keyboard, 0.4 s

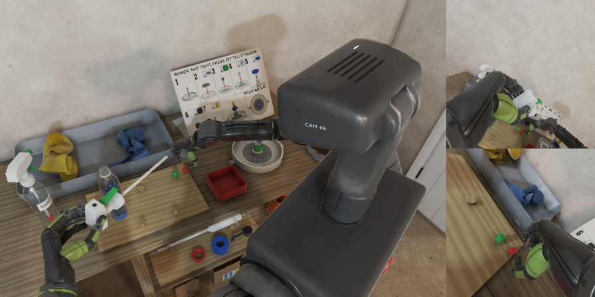R -128 844 815, -1 100 0, -79 -1 61, 20, tips 17 22 107, 17 72 108, 6 44 74, -10 41 66, -21 39 60. L -253 540 377, 50 6 86, 83 27 -49, 22, tips 18 -27 124, 22 -65 126, 4 -63 125, -12 -62 121, -27 -60 109. Base. Camera 1694, 1 68 73, 100 -1 0

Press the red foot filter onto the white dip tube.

R> a1 f5 L> r1 x15
